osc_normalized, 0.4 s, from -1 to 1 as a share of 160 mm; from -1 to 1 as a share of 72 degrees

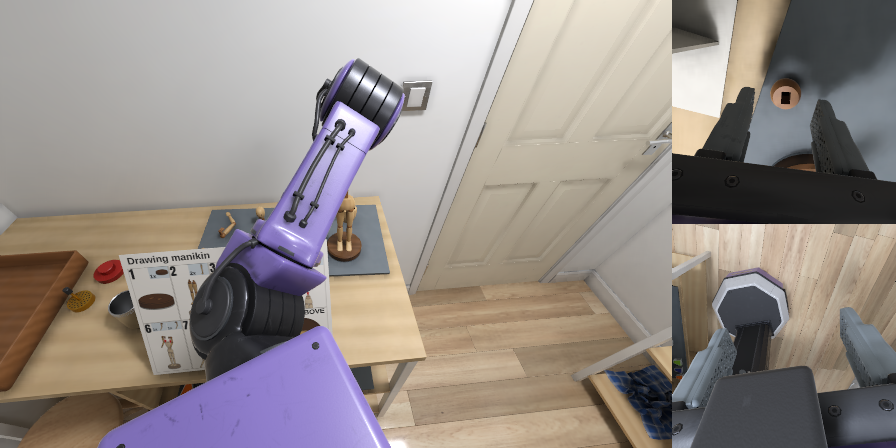R 435 -300 371, 0 0 -100, 0 -100 0, 94. L 236 539 59, 0 -1 -100, 27 96 -1, 50. Base. Head 62 47. Camera 88 71 722, 32 61 -73, 88 -47 0

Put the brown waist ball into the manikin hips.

[0.000, 0.000, 0.000, 0.000, 0.000, 0.000, -1.00, -0.002, 0.007, -0.031, 0.004, -0.002, 0.064, -0.07, 0.000, 0.000, 0.000, 0.000, 0.000]
